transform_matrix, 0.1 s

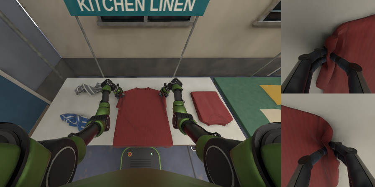R 652 -235 801, 9 0 -100, 1 -100 0, 0, tips 0 -6 145, 12 8 148, -12 12 146. L 643 215 801, 8 0 -100, 1 -100 0, 1, tips 0 11 144, 12 -8 147, -12 -6 147. Base. Head 0 55. Camera 107 0 1632, 57 0 -82, 0 -100 0
right matrix: 0.996 0.008 0.091 0.652 0.009 -1.000 -0.003 -0.235 0.091 0.004 -0.996 0.801; gripper: 0.000; thumb: 0.000 -0.006 0.145; index: 0.012 0.008 0.148; middle: -0.012 0.012 0.146
left matrix: 0.996 0.009 0.084 0.643 0.009 -1.000 0.004 0.215 0.084 -0.003 -0.996 0.801; gripper: 0.001; thumb: 0.000 0.011 0.144; index: 0.012 -0.008 0.147; middle: -0.012 -0.006 0.147
base: 0.000 0.000 0.000
head: 0.000 0.960

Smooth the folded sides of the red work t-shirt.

right matrix: 0.989 0.008 0.150 0.666 0.008 -1.000 0.006 -0.235 0.150 -0.005 -0.989 0.808; thumb: 0.000 0.026 0.123; index: 0.012 -0.022 0.131; middle: -0.012 -0.013 0.133
left matrix: 0.990 0.009 0.143 0.658 0.009 -1.000 0.004 0.215 0.143 -0.003 -0.990 0.808; gripper: 0.000; thumb: 0.000 -0.019 0.125; index: 0.012 0.019 0.132; middle: -0.012 0.021 0.131
head: -0.001 0.957
